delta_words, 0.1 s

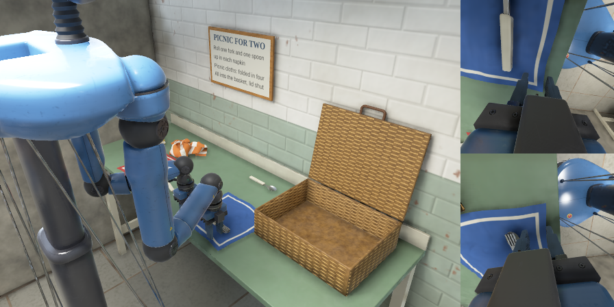R -85 905 1066, 0 100 0, -76 0 -66, 36. L -199 906 1198, 0 100 0, -76 0 -65, 36. Base. Camera 1772, -1 47 88, 100 3 0

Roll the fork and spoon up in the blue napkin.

R left 1 down 4 tipaway 0 L down 3 B500500500
